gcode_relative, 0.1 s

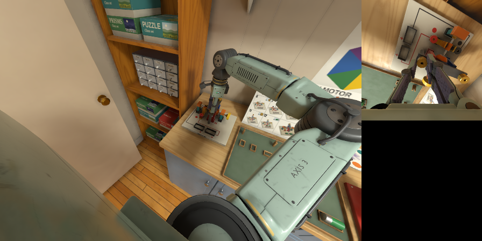R 739 154 143, 0 0 -100, 92 40 0, 23. Base. Camera 225 42 562, 59 36 -72, 52 -85 0

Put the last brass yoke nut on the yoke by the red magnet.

G91 G1 X0.2 Y-0.3 Z-2.0 A0.0 B0.0 C-3.7 S33.3
